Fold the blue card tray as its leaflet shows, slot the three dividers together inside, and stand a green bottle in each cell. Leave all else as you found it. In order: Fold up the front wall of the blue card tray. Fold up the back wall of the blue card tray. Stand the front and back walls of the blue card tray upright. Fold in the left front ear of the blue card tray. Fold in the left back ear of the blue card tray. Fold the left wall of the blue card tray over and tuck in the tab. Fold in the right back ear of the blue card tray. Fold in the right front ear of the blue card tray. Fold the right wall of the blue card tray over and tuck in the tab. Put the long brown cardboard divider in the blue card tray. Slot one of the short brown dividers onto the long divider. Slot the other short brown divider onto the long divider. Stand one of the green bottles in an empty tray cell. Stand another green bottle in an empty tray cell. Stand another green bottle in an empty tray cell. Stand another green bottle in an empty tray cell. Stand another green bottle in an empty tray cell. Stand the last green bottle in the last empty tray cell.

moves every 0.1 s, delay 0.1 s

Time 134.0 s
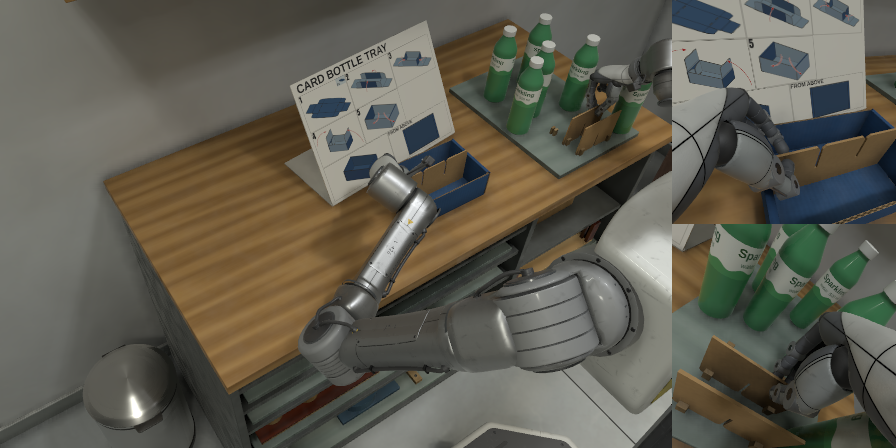C549 R669755569500600500444500583000t517542634i525556635m506556635r489543567e730656491 L546758505552579533553500415000t518460622i519437624m507453580r489457571e506733383

R500489498t501519493r500501497
R500479498t501519493r500501497
R500468499t501519493
R499460498t501519493r500501498
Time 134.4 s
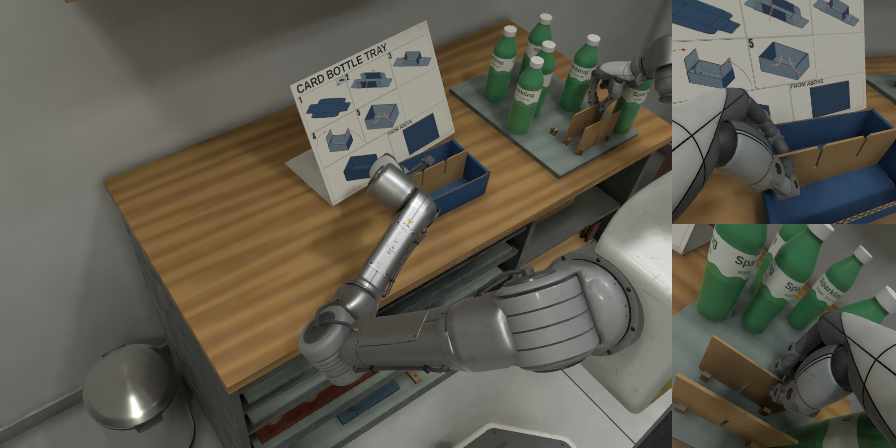C549 R670753569500600500444500583000t517541634i525556635m507555635r489544563e731653490 L546758506552579533553500415000t518460622i519437624m507453580r489457571e506733383

R499453498t501518493
R498449497500499500500t501518493r500502499
R491449494500493500500t501518493
R481452491499486500500t501518493
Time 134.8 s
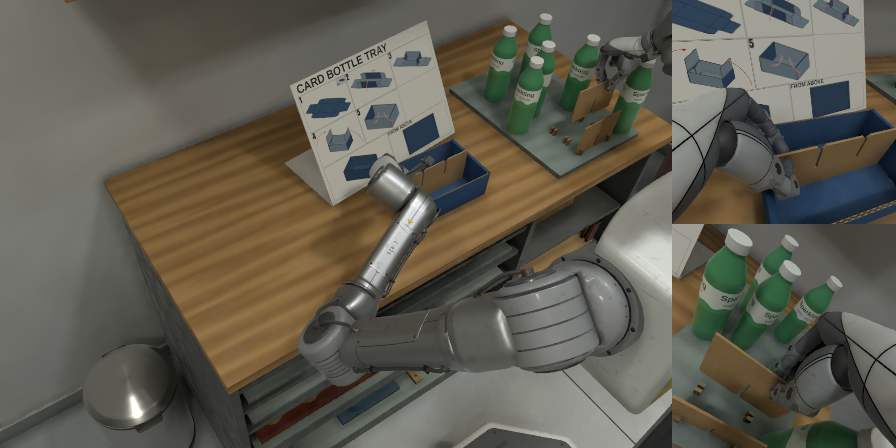C549 R670733569500600501444499583000t517542634i525556635m507555635r489546560e733644485 L546758505552579533553500415000t518460622i519437624m507453580r489457571e506733383

R468459486499482500500t500518493
R458467482500481500500t500518493
R453475480500481499500t500518493
R450481479500480499500t500518493e483498517
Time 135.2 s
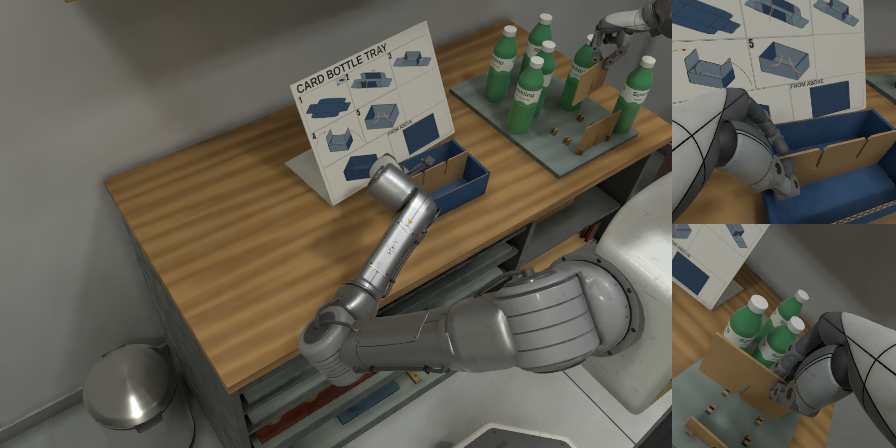C549 R658717565499600501427499568000t517542634i525556635m507555635r489547560e733639484 L546758505552579533553500415000t518460622i519437624m507453580r489457571e506733383

R449486478499480500500t500518493e479498520
R448488478499480500500t500518493
R449491478499481500500t500518493
R449493478500481500500t500518493m499492496
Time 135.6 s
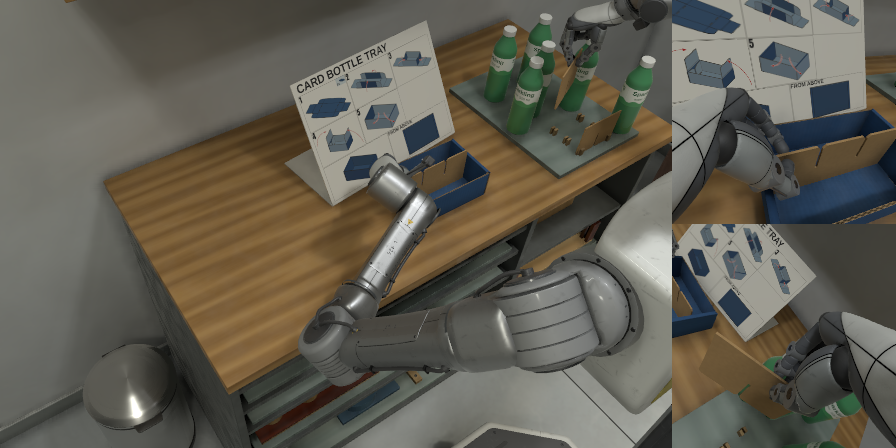C549 R638711556500600500411500545000t517542634i525556635m507555635r489547560e726639490 L546758505552579533553500415000t518460622i519437624m507453580r489457571e506733383

R449495478500481501500t500518493
R448497477500481501500t500518493
R449500477500481500500t500518493e464505524
R448502477500481500500t500518493
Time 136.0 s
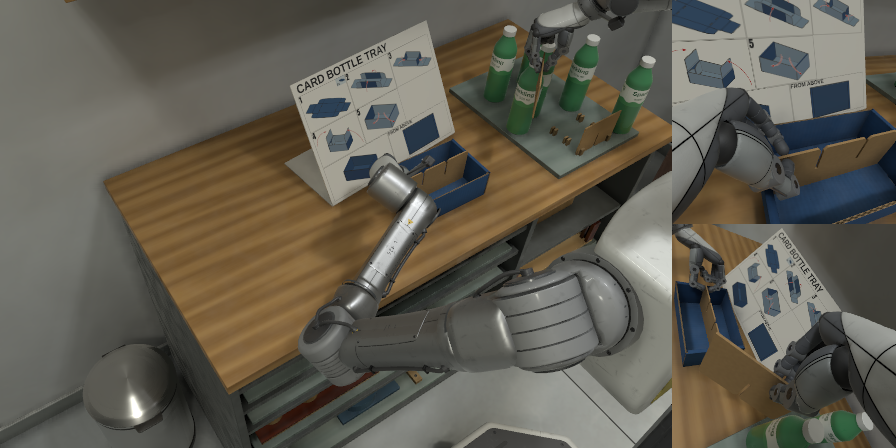C549 R619709549500600500402500522000t517542634i525556635m507555635r489547560e715641499 L546758505552579533553500415000t518460622i519437624m507453580r489457571e506733383

R449503478500481500500t500518493
R449505478500481500500t500518493
R450508478500481501500t500518493
R451512478500481501500t499518493e452514518
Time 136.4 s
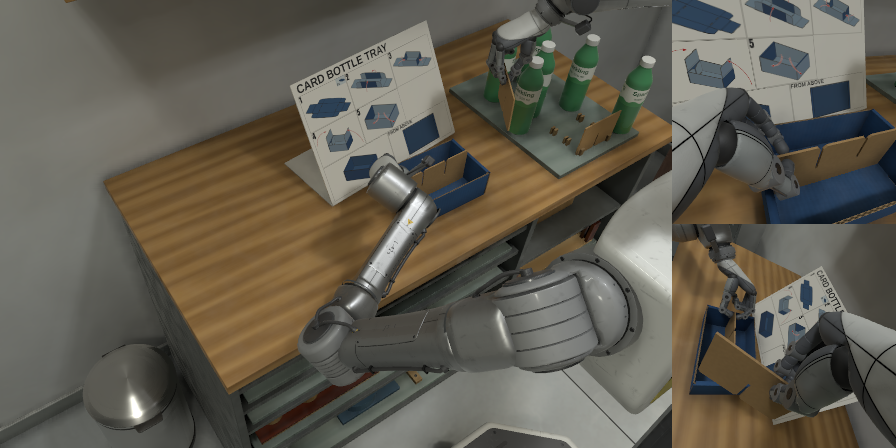C549 R595711539501600500400501491000t517542634i525556635m507555635r489547560e699644509 L546758505552579533553500415000t518460622i519437624m507453580r489457571e506733383

R452516479500481500500t499518493e449517516
R454520480500481500500t499518493e449520513
R461528482500482500500t499518493
R469533486500483501500t499518493
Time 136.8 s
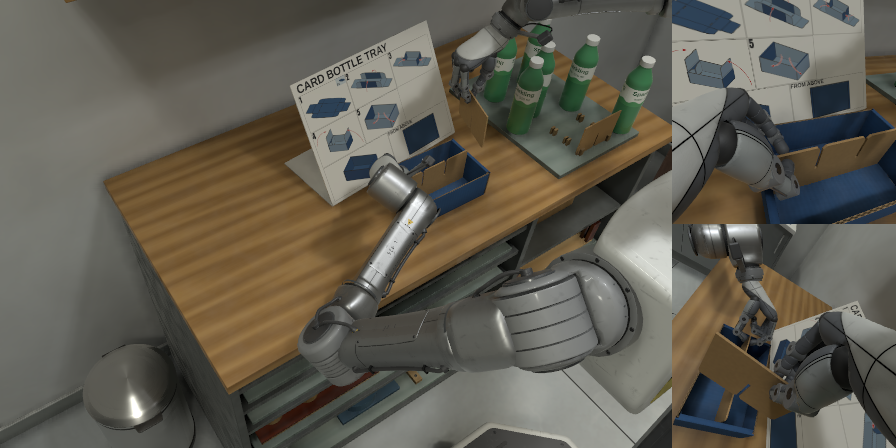C549 R575718530500600500407500464000t517542634i525556635m507555635r489547560e679651515 L546758505552579533553500415000t518460622i519437624m507453580r489457571e506733383

R482532491500488501500t499518493
R493528495500493501500t499518493
R499516498t499518493
Rt499518493
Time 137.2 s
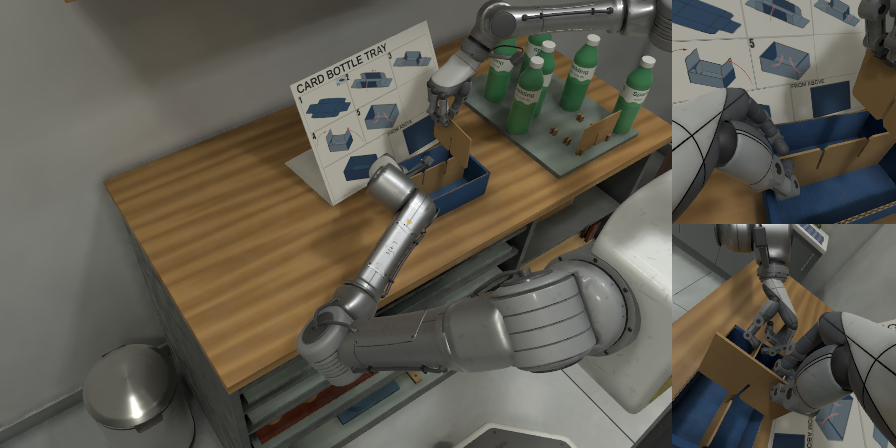C549 R566731527500600499415500447000t517542634i525556635m507555635r489547560e667661517 L545758505552579533553500415000t518460622i519437624m507453580r489457571e506733383

R500499498501500500500t499518493
Rt499518493
Rt499518493
Rt499518493
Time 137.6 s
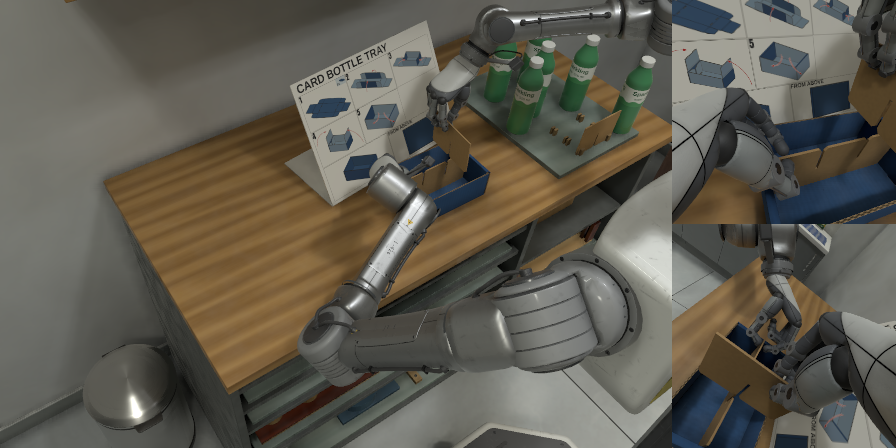C549 R566733526500600500416500446000t517542634i525556635m507555635r489547560e667662517 L546758505552579533553500415000t518460622i519437624m507453580r489457571e506733383

Rt498518493
Rt498518493i499492497
Rt498518493
Rt498518493
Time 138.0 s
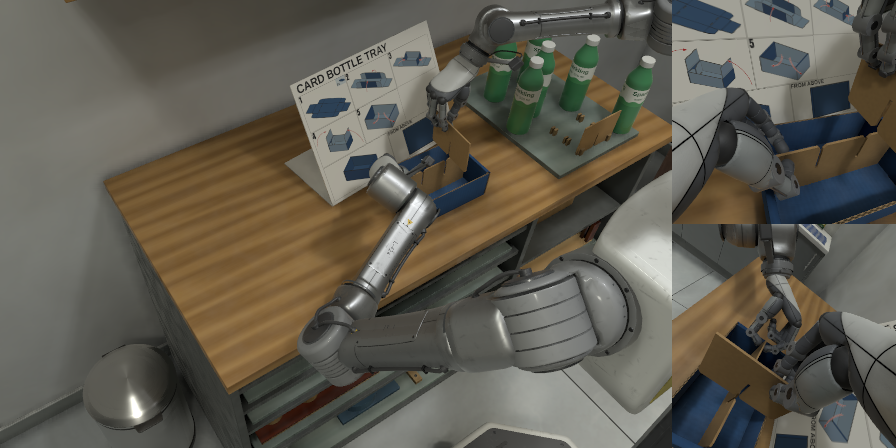C549 R566733526500600500416500447000t517542634i525556635m507555635r489547560e667662517 L545758505552579533553500415000t518460622i519437624m507453580r489457571e506733383

R501500500499499501500t498518493
R501501501497496504500t498518493i497493497
R501504502497495505500t498518493
R501506501498496503500t498518493
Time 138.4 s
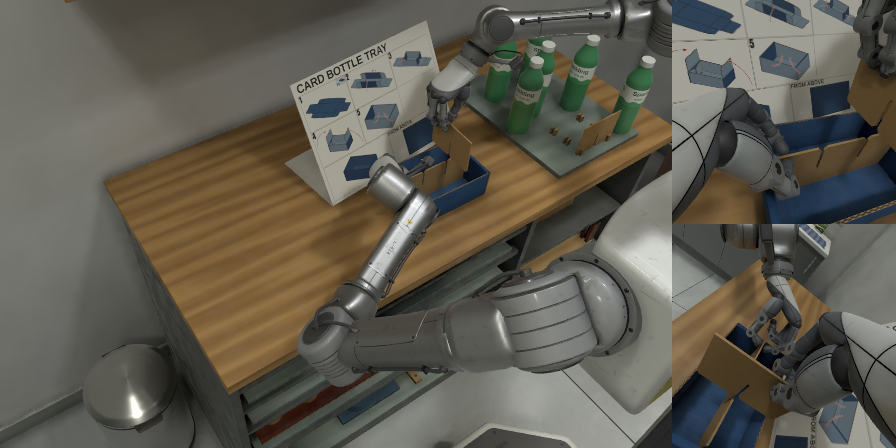C549 R566733527497600498417497445000t517542634i526556635m507555635r489547560e667664517 L545758505552579533553500415000t518460622i519437624m507453580r489457571e506733383

R500507499t498518493i498492497e493505500
R500507498500500500500t498518493
R500508498t498518493
R501509497t498518493
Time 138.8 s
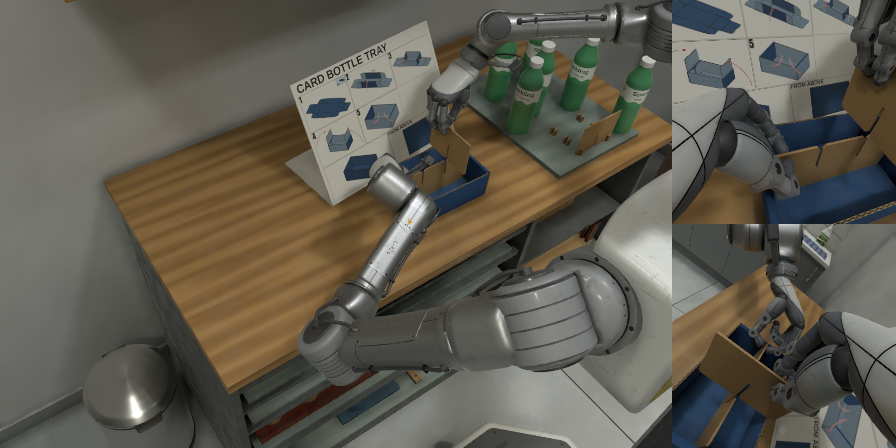C549 R566736527495600496419493442000t517542634i525557636m507555635r489547560e666666517 L545758505552579533553500415000t518460622i519437624m507453580r489457571e506732383

R502510497t498518493
R502511497t498518493
R501513497t498518493
R500518498t498518493
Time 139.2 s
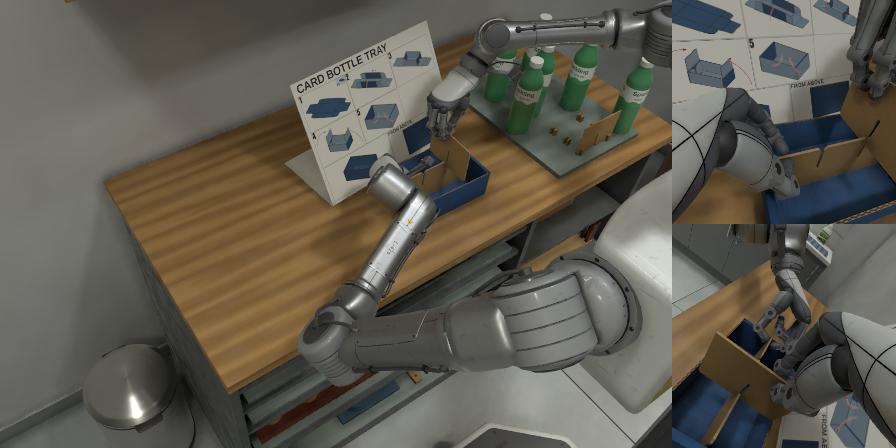C549 R566740527495600496419493442000t517542634i525557636m507555635r489547560e667669517 L546758505552579533553500415000t518460622i519437624m507453580r489457571e506732383

R500524498t498518493
R501527498t498518493e491516499
R501526499t497518493
R500522499t497518493
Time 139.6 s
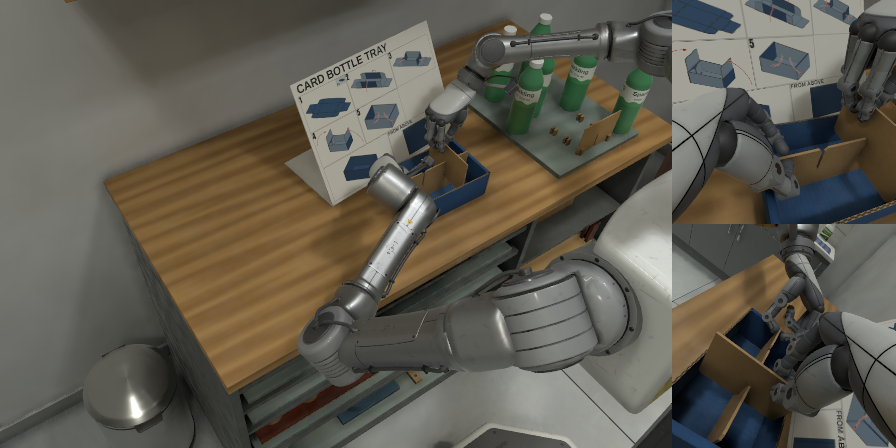C549 R566749526495600496419493442000t517542634i525557636m507555635r489547560e665674516 L545758505552579533553500415000t518460622i519437624m507453580r489457571e506733383

R500517498t497518493
R501511498t497518493
R501506499t497518493
Rt497518493
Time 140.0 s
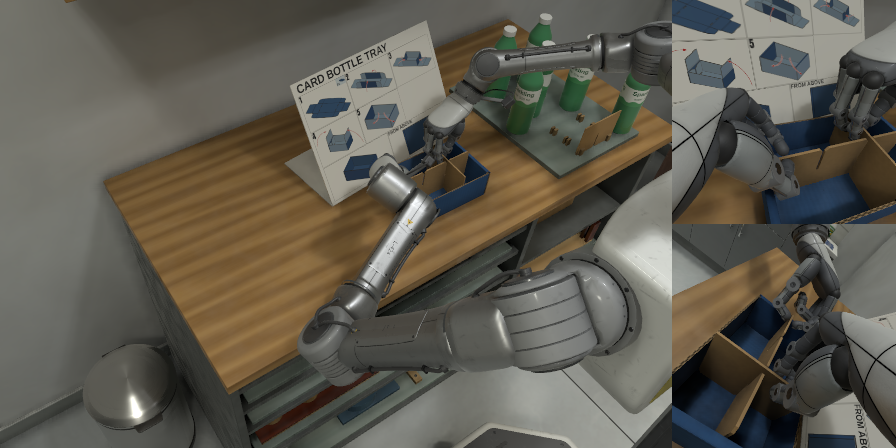C549 R566758526495600496419493442000t517542634i525557636m507555635r489547560e664679516 L545758505552579533553500415000t518460622i519437624m507453580r489457571e506733383

Rt497518493
Rt497518493
Rt497518493
Rt497516494i499493497m499493497 Lt500501500
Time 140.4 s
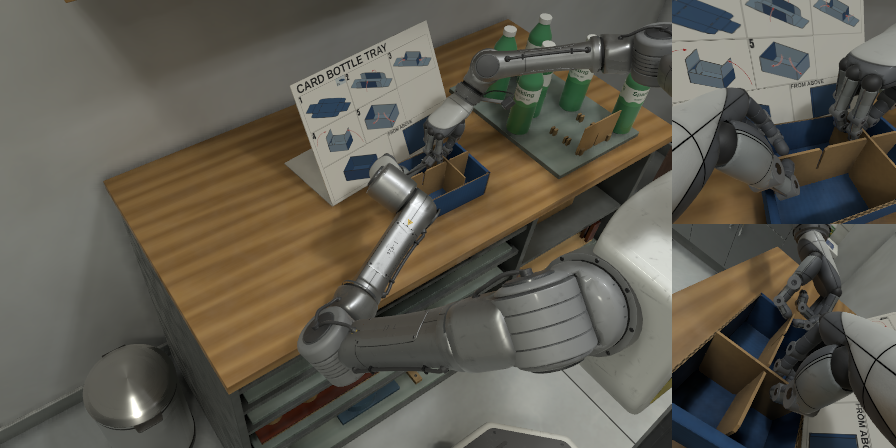C549 R566759526495600496419493442000t517542634i525557636m507555635r489547560e664679515 L545758505552579533553500415000t518460622i519437624m507453580r489457571e506733383

R500499498t499507498i499497499m500497499 Lt499504500i499497500
Rt500499500i499500500m501500500 L500498499t499505500i499496500
R500498499i499501500m500501500 L500497499
R501497499i500501500 L500496499
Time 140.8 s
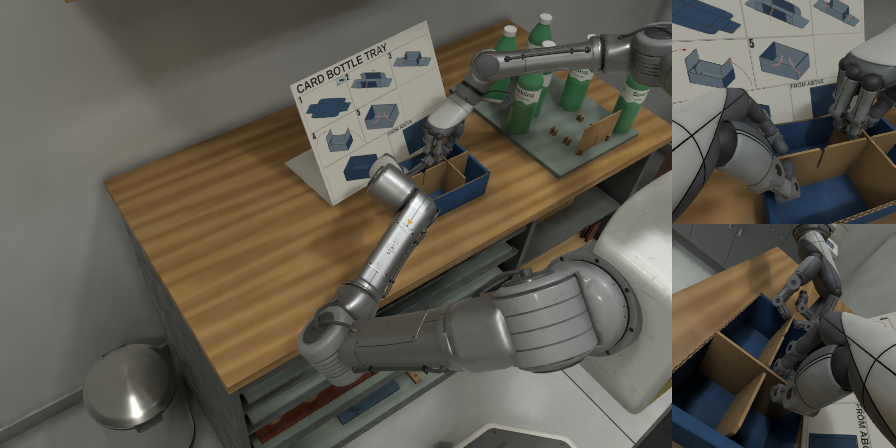C549 R566758526495600496419493442000t517541634i525557636m507556636r489547560e664679515 L545758505552579533553500415003t517463622i519435624m507453580r489457571e506733383

R501489499t500500499i500501500m499501500 L500490499
R501478498t500499500i500502500m500502500 L500480498
R506466500500505500500t499494500i500506500m500507500r500499502e510476503 L493478491499500501500i500500499
R514459503500512499500t498490500i500510499m500511499r500498505 L483483482498500503500
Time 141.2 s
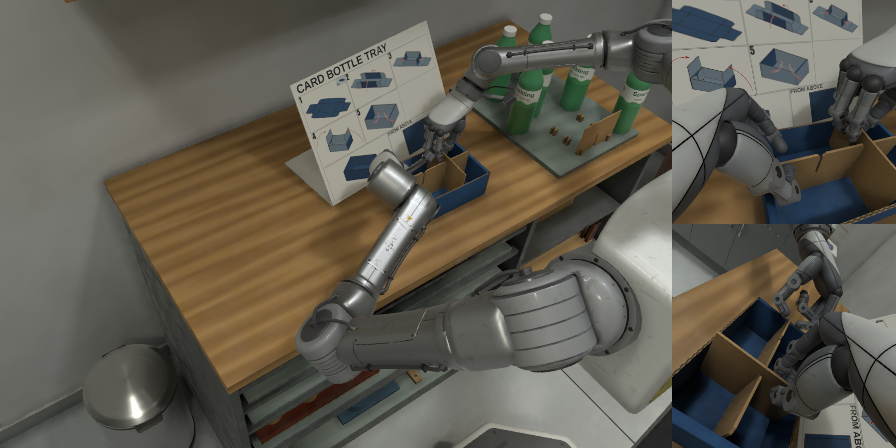C549 R566754526495600496419494442002t517540634i525559636m507558636r489547560e665677516 L545754505552579533553500415006t517465622i518433624m507453580r489457571e504731383

R526458506500517499500t499492501i500509500m500510500r500497507 L474487474497500505500
R537463509500519499500t499497500m500506500r500498507 L468489468497500506500
R546470512500520499500r500499506 L465491466496500506500e473477472
R550475514499520499500 L464492466496501506500
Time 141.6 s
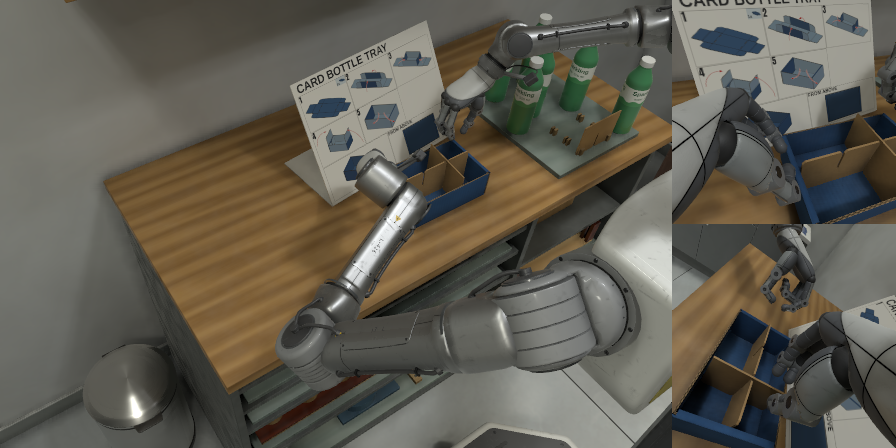C549 R576738529495600498408495461021t515531634i525569635m507569635r489544567e680663516 L535749496547583531554501416006t517465622i518434623m507453580r489457571e496726376

R552480515499520500500 L464492466496501506500
R553484515500520499500r500500501e544478482 L465492466495500506500
R553487514500519499500e541479480 L470493470496500505500
R554488515500519499500 L475494475497500504500
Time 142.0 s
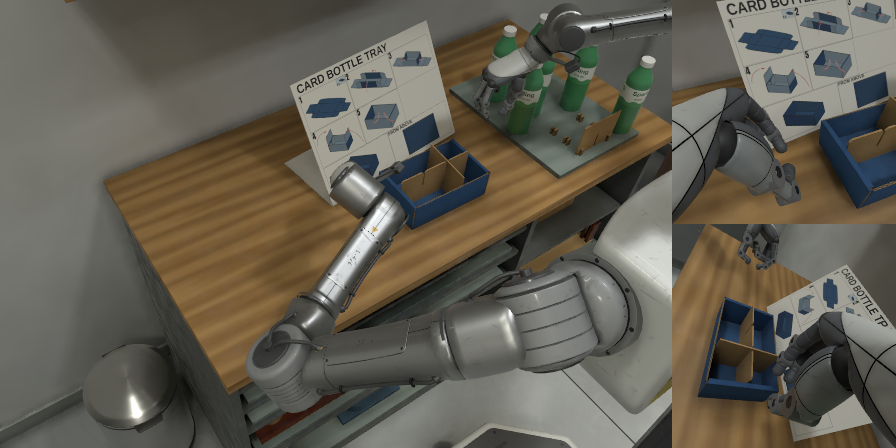C549 R597730536496600499401495489021t515532634i525569636m507569635r489544571e701652509 L520746482540588526554500416006t517465622i518434623m507453580r489457571e486716363

R555491515499520499500 L484496484498500503500
R554493515499520499500
R554495515500520499500
R555497516500520498500
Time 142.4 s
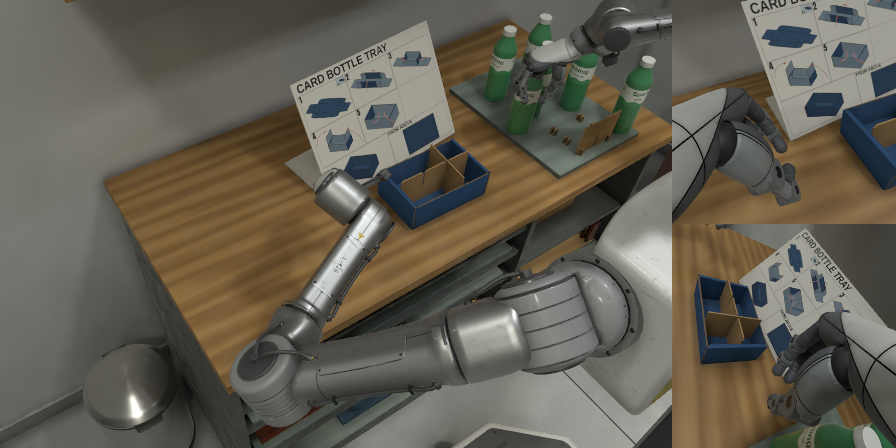C549 R620726543496600499402496518021t515532634i525569636m507569635r489543571e718645498 L513744475536590523554500416006t517465622i518434623m507453580r489457571e483711356

R555499515500520498500
R554500515500520499500
R554503515500520499500
R554506515500520499500
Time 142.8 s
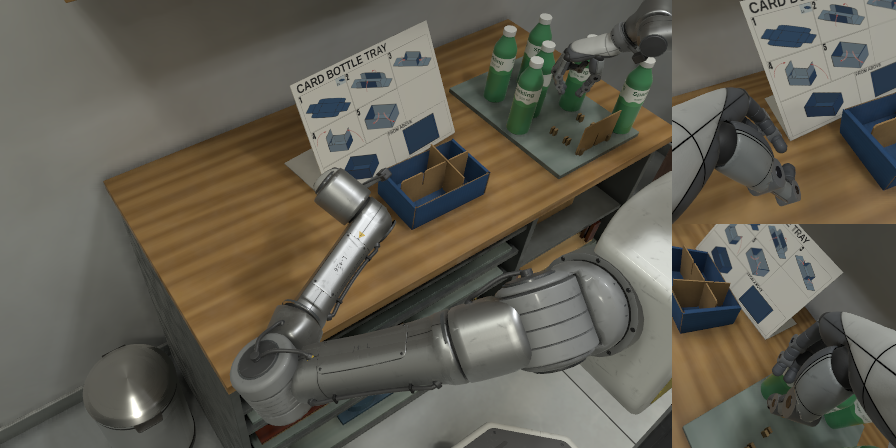C549 R643725550498600500411498546021t515532634i525569636m507569635r489543571e730642488 L513744475536591523554500416006t517465622i518434623m507453580r489457571e483711356

R553511515500520498500
R552515514501520498500
R545524513501520499500
R538534511501520499500
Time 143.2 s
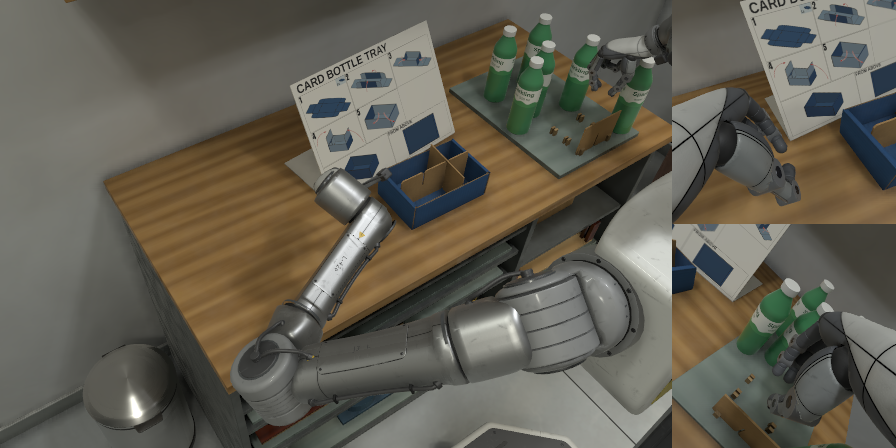C549 R665730557499600500428500570021t515532634i525569636m507569635r489543571e736640480 L513744475536591523554500416006t517465622i518434623m507453580r489457571e483711356

R523539506500515499500
R510538501
R502526499501502500500
hold
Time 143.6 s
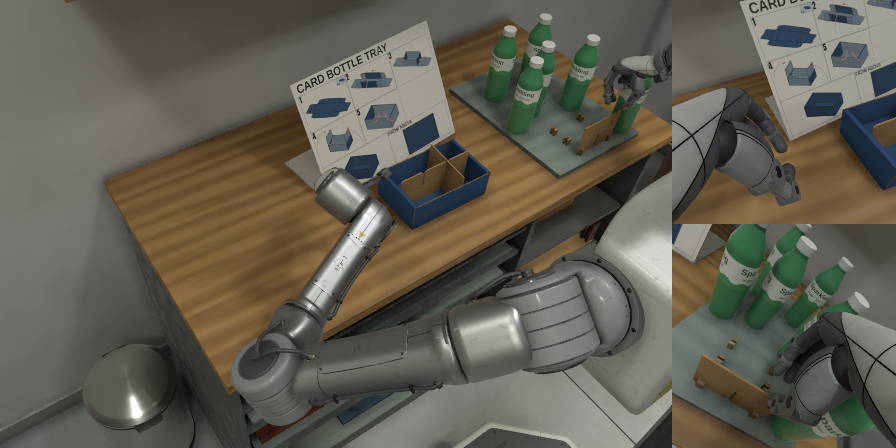C549 R677745560500600500444501583021t515532634i525569636m507569635r489543571e737645482 L513744475536591523554500416006t517465622i518434623m507453580r489457571e483711356

R499500498
R499498498500500500500
hold
hold
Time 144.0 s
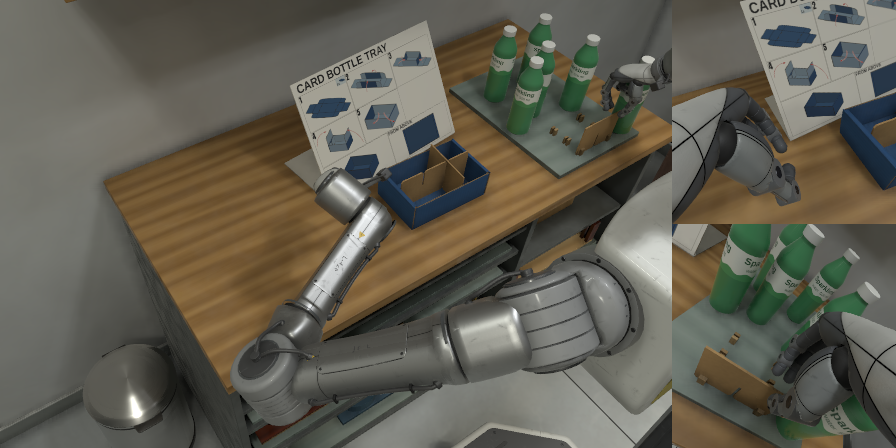C549 R677748560500600500445500583021t515532634i525569636m507569635r489543571e736647483 L513744475536591523554500416006t517465622i518434623m507453580r489457571e483711356

R499510499i501499500m500499500
R497520499500499500500t500503500i501495500m500496500e494513510
R498520498t501504501i500494500m500495500e494512509
R498512498i500494500m500495500
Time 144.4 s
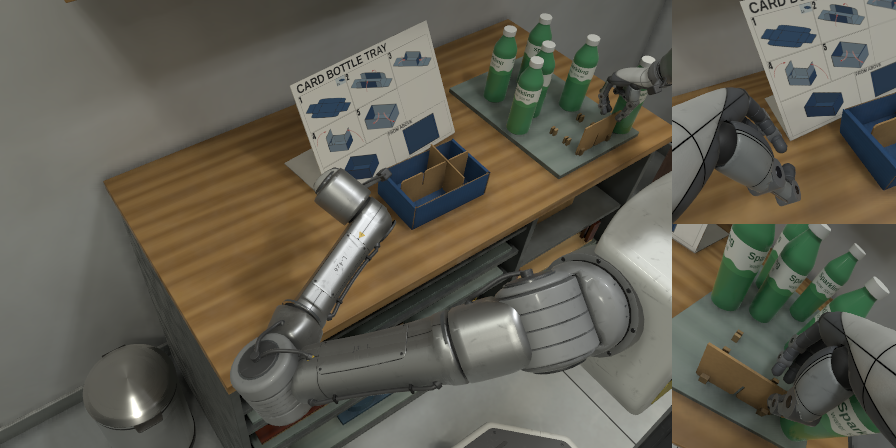C549 R676751560500600500444500583021t515532634i526569636m507569635r489543571e735650484 L513744475536591523554500416006t517465622i518434623m507453580r489457571e483711356

R500505498t501504500i500494500m500495500
Rt501506500i500494500m500495500
Rt501506500i500494500m500495500
Rt501505500i500495500m500494500
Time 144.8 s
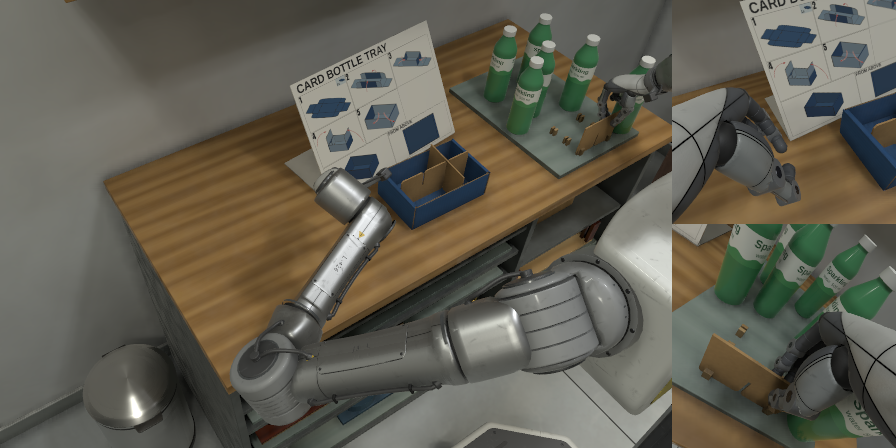C549 R676756560500600500444500583007t516538635i526560636m507561636r489543571e735652485 L513744475536591523554500416006t517465622i518434623m507453580r489457571e483711356

Rt501505500m500495500
Rt500505498i499496498m500498499
Rt501513495i498493497m499496497r500500498
Rt502520492i497490496m499493495r500500497
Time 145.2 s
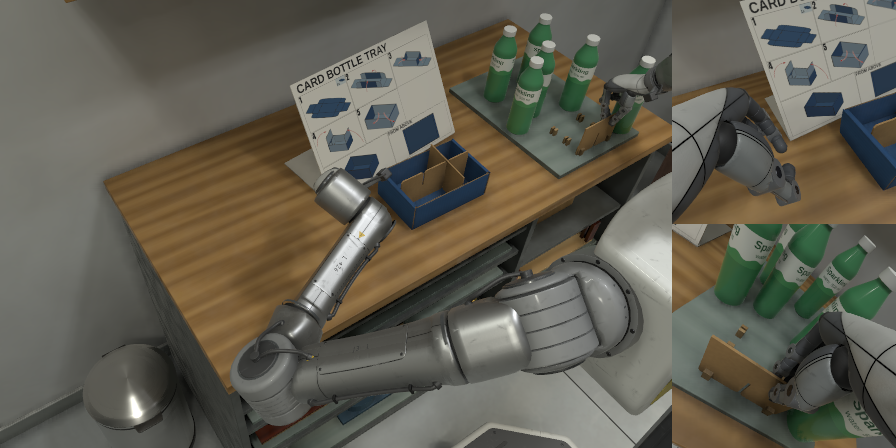C549 R676756560500600500444500583000t517541635i526557636m507557636r489543571e735652485 L513744475536591523554500416006t517465622i518434623m507453580r489457571e483711356

Rt502520492i497490496r500500497
Rt502520492i497488495m500492495r500500497
Rt502520492m499492496r500500497
Rt502520492r500500497
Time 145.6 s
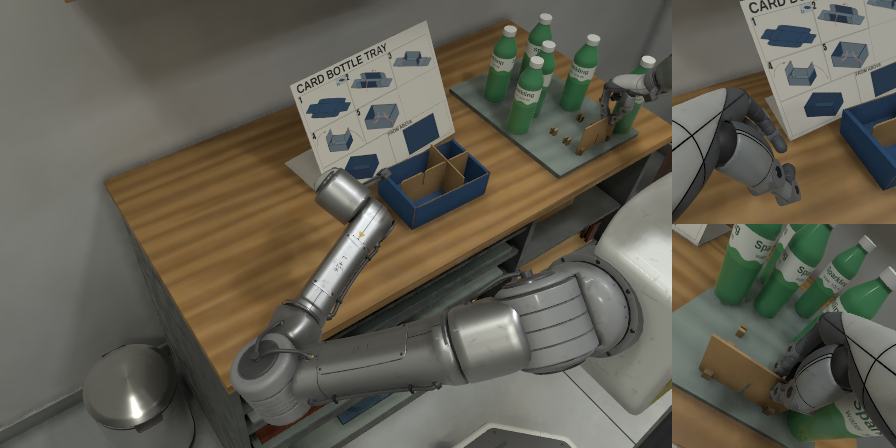C549 R676756560500600500444500583000t517542634i526556636m507557635r489544568e735652485 L513744475536591523554500416006t517465622i518434623m507453580r489457571e483711356

Rt502520492r500500497
R500498498t502520492r500501497
R500490498t502520492r500501497
R500479499t502520492r500501497
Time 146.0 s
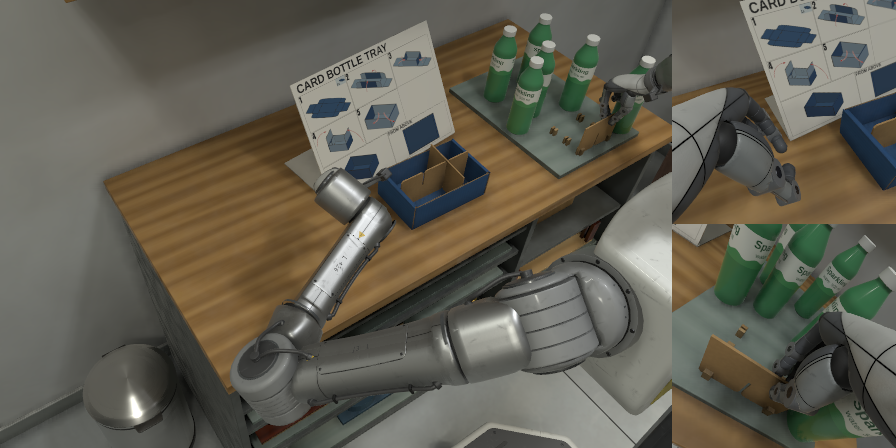C549 R676756560500600500444500583000t517542634i527556636m506556635r489544564e735652485 L513744475536591523554500416006t517465622i518434623m507453580r489457571e483711356

R499468499t502520492r500501498
R499460498t502520492m500493496
R499454497t501520492r500502499
R496451496500499500500t501520492
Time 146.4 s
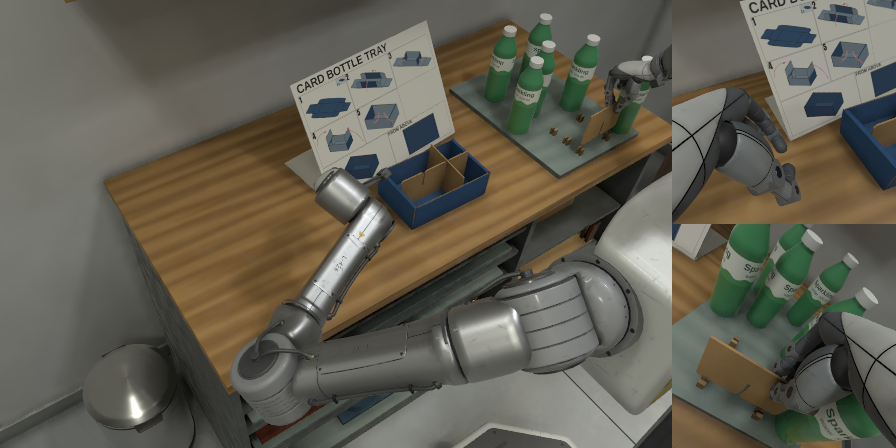C549 R676744561500600500444500583000t517542634i527556636m506557635r489545561e736644482 L513744475536591523554500416006t517465622i518434623m507453580r489457571e483711356

R482456492500493500500t501520492
R467466487500486499500t501520492
R453477483500482499500t501520492
R446485481500481499500t501520492
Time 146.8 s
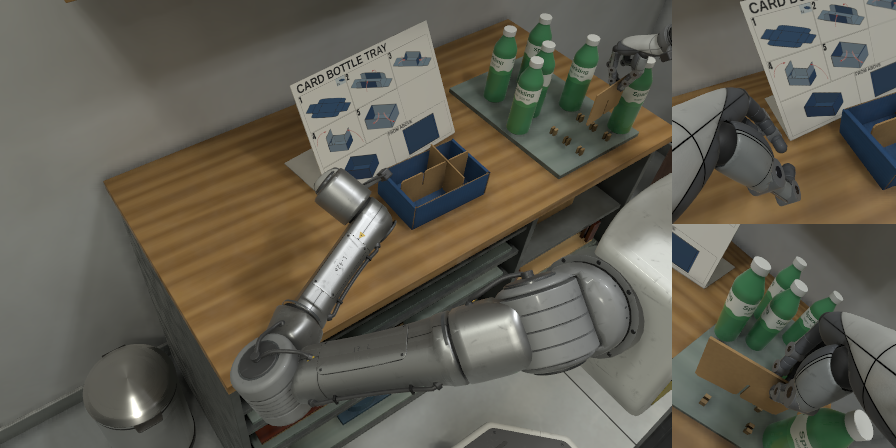C549 R669727558500600501436499577000t517542634i527556636m506557635r489547560e738639478 L513744475536591523554500416006t517465622i518434623m507453580r489457571e483711356

R444490480499481500500t501520492
R444492480499481500500t501520492i496489495
R445493480500481500500t501520492
R445494480500481500500t501520492e474504527
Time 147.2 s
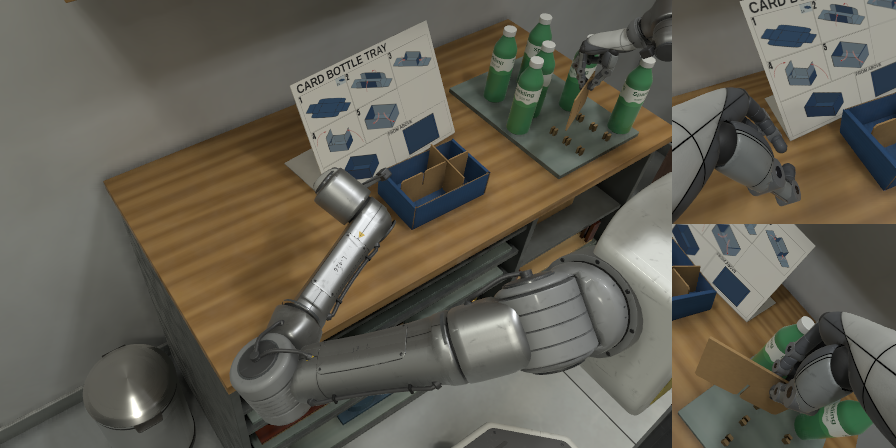C549 R647722550501600500418500557000t517542634i527555636m506557635r489547560e732640485 L513744475536591523554500416006t517465622i518434623m507453580r489457571e483711357

R444496480500481501500t501520492e469504529 L500499498
R443497480500481501500t501520492
R445498480500481500500t501520492
R445498480500481500500t501520492
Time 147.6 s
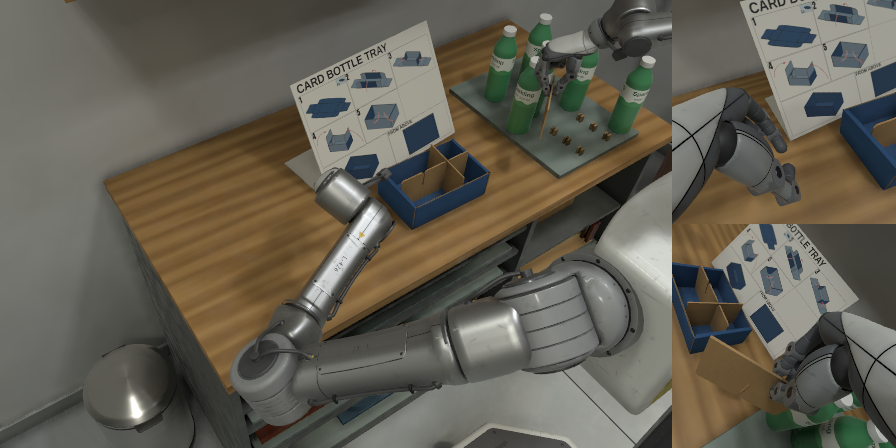C549 R623721542500600501405500532000t517542634i526556635m506557635r489547560e721642495 L513744475536591523554500416006t517465622i518434623m507453580r489457571e483711356

R445499479499481501500t501520492
R444499479499481501500t501520492e454507526
R445500480500481500500t501519492i496488495e451507524
R445501480501481500500t501520492e448510522
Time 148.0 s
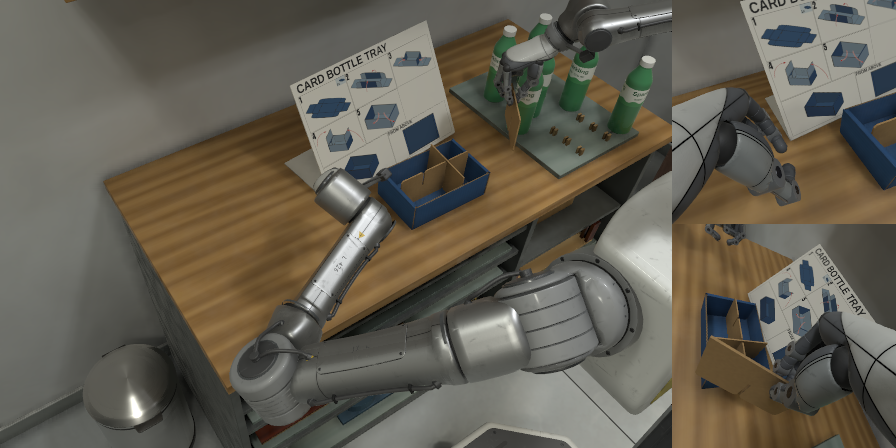C549 R600721534500600500400500504000t517542634i526556635m506557635r489547560e705645506 L513744475536591523554500416006t517465622i518434623m507453580r489457571e483711356

R445503480500481500500t501519492e447512519
R445503480500481501500t500519493m500493497
R445504480500481501500t500519493
R447507480500481500500t500519493
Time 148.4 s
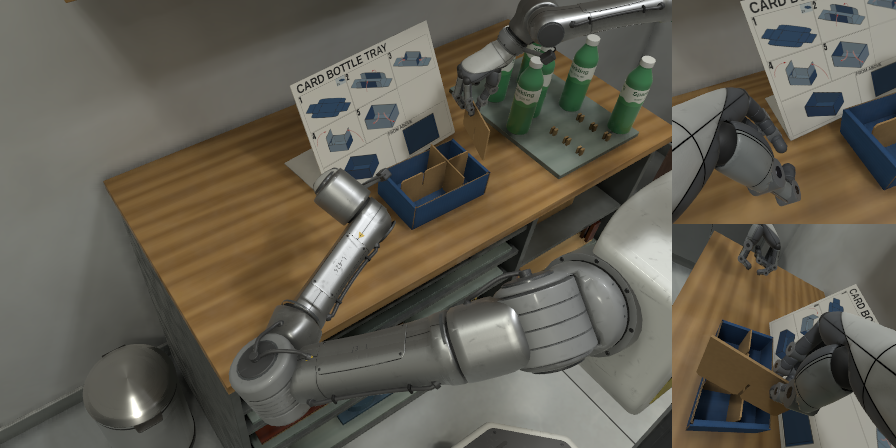C549 R577722526501600500403501477000t517543634i526556636m506557635r489547560e683649514 L513744475536591523554500416006t517465622i518434623m507453580r489457571e483711356

R450511482500482500500t500519492e440520506
R456516484500484501500t500519492e446521502
R470520489501488501500t500519492
R485521493501493501500t500519492
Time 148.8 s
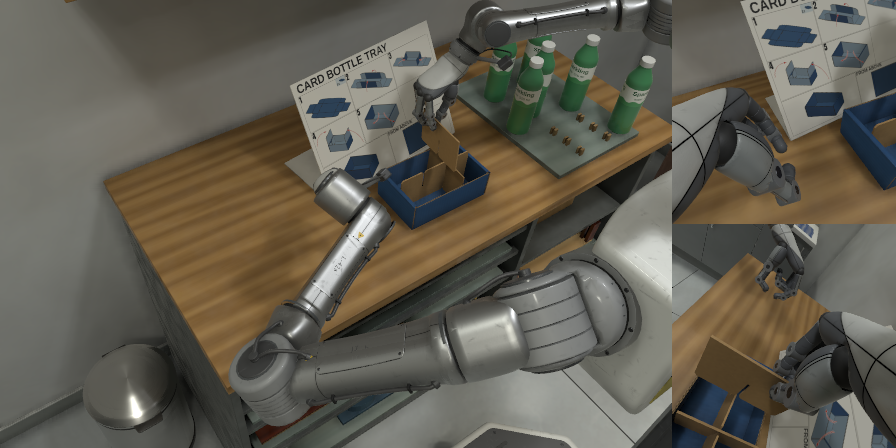C549 R556727519501600499412500452000t517543634i526556636m507557635r489547560e660657517 L513744475536591523554500416006t517465622i518434623m507453580r489457571e483711356

R496513497t500519493
Rt500519493
Rt500519493
Rt500519492
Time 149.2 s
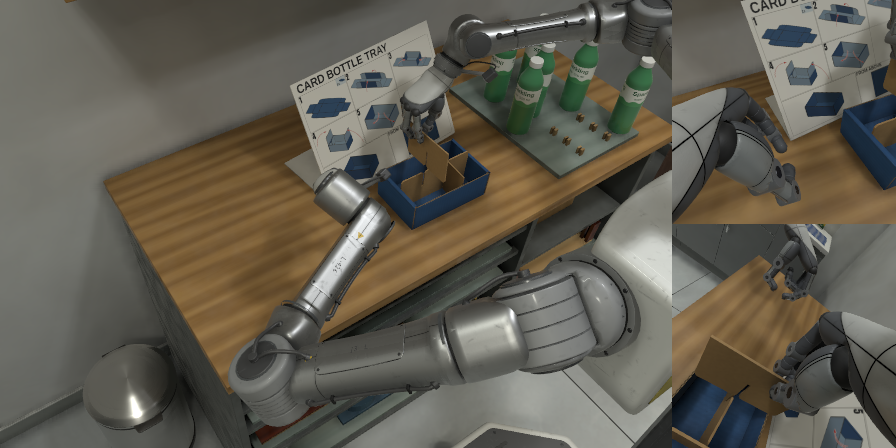C549 R551733517500600500415500447000t517542634i526556636m507557635r489547560e655662516 L513744475536591523554500416006t517465622i518434623m507453580r489457571e483711356

Rt500519492
Rt500519492
R502499500t500519493
R503499500t500519493
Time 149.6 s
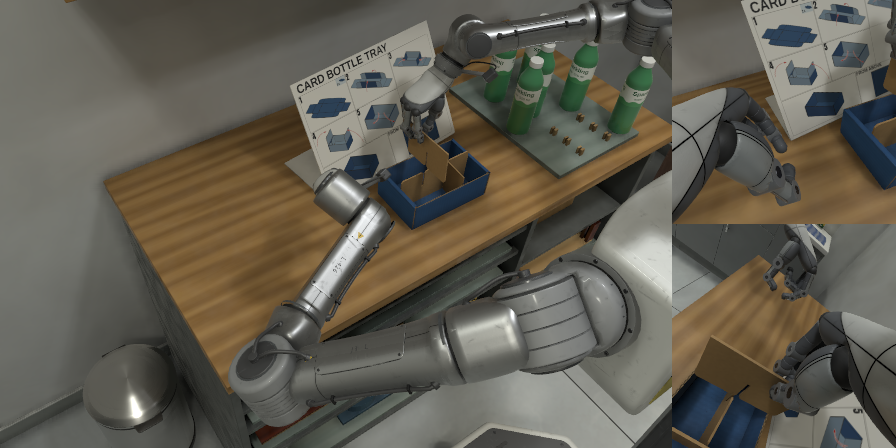C549 R551733517500600500415500447000t517543634i526556636m507557635r489547560e655662516 L513744475536591523554500416006t517465622i518434623m507453580r489457571e483711356

Rt499519493
Rt499519492
R501499500t499519492
Rt499519492
R501500499499501501500t499519493
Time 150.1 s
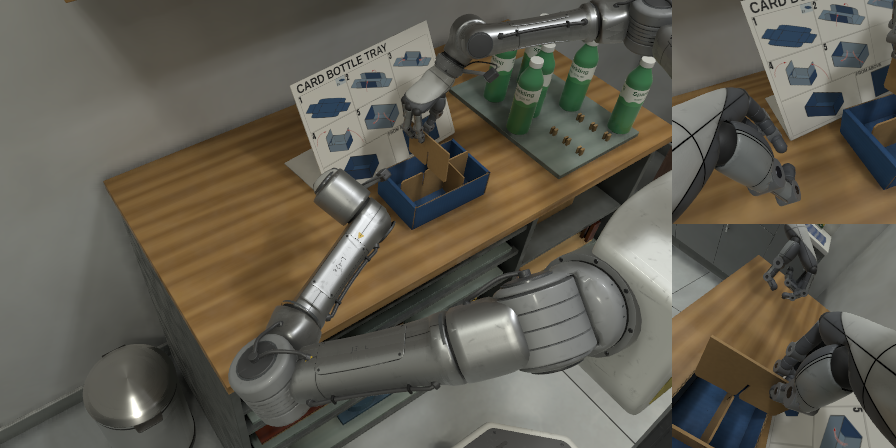C549 R552733518500600500415500447000t517543634i526556636m507557635r489547560e655662516 L513744475536591523554500416006t517465622i518434623m507453580r489457571e483711356

R502501499497503504500t499519493
R502503499497503504500t499519493
R502505499t499519492
R501506499t499519492
